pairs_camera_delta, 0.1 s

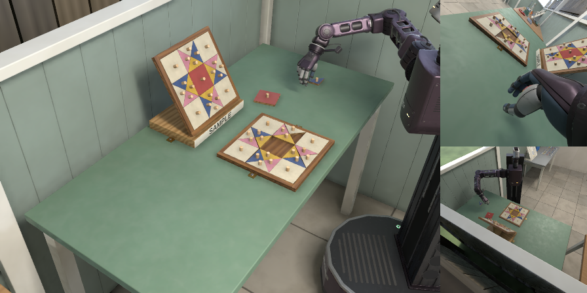R 352 -264 1837, -1 78 62, -69 45 -57, 22, tips 13 22 105, 20 57 105, 5 57 105, -8 33 55, -18 32 50. Base. Camera 1011, 1 -78 -63

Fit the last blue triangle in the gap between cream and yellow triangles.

position x=+30 y=-30 z=+39 rotation rx=+0.6 ry=-7.0 rz=-6.3 grip=+1 thumb thumb_x=+0 thumb_y=+0 thumb_z=+0 index index_x=+0 index_y=+1 index_z=+0 middle middle_x=+0 middle_y=+1 middle_z=+0 ring ring_x=+0 ring_y=+0 ring_z=+0 little little_x=+0 little_y=+0 little_z=+0 | base forward=+0 left=+0 turn_left=+0.0
